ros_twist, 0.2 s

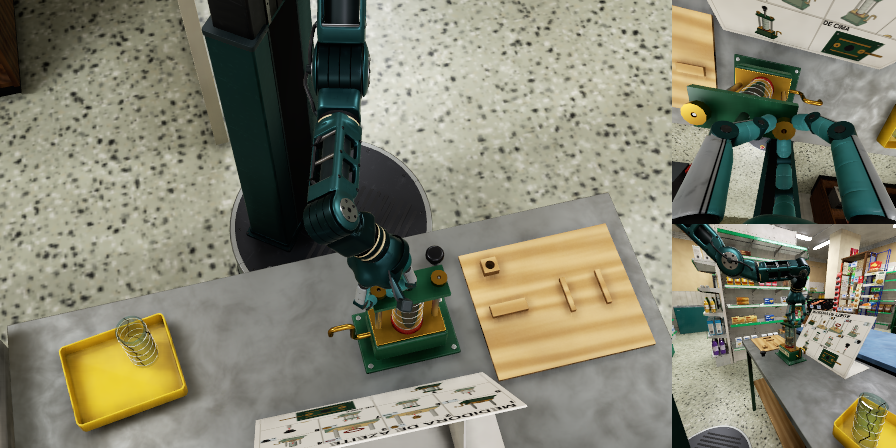R 331 -440 226, 0 -1 -100, -94 -33 0, 22, tips 0 -19 152, 17 10 152, -17 10 152. Base. Camera 599 -1050 1668, -23 42 -88, 90 42 -4

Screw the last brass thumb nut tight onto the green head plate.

twist: {linear: {x: 0.000, y: -0.001, z: -0.002}, angular: {x: 0.00, y: 0.00, z: -1.22}}
gripper: {position: 0.006}
thumb: {thumb_x: 0.000, thumb_y: 0.010, thumb_z: -0.002}
index: {index_x: -0.009, index_y: -0.010, index_z: -0.005}
middle: {middle_x: 0.008, middle_y: -0.009, middle_z: -0.002}
cmd_vel: {linear: {x: 0.000, y: 0.000}, angular: {z: 0.00}}
